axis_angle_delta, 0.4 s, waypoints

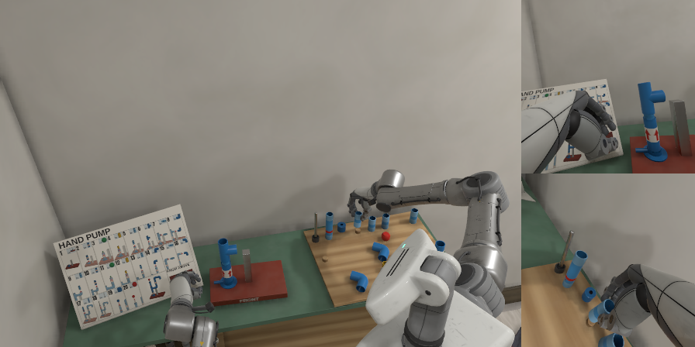R 699 -557 102, 2 3 -100, 100 0 2, 19, tips 16 33 134, 26 68 135, 7 67 135, -11 44 64. L 767 102 139, 37 -58 -72, -86 9 -51, 12, tips 16 -37 134, 26 -64 135, 6 -65 135, -11 -44 71. Base. Camera -209 504 1300, 67 -46 -58, -60 -80 -6

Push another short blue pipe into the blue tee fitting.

right position: -0.6 6.4 5.0; rotation: 0.94 -0.26 -0.22 13.8; gripper: 0.4; thumb: 0.1 1.8 -0.6; index: -0.2 -0.7 -0.2; middle: 0.0 -0.9 -0.5; ring: 0.0 0.1 -0.3
left position: 0.0 0.0 0.0; gripper: 1.2; thumb: 0.0 0.0 0.0; index: 0.0 0.0 0.0; middle: 0.0 0.0 0.0; ring: 0.0 0.0 -0.1
base: 0.0 0.0 0.1
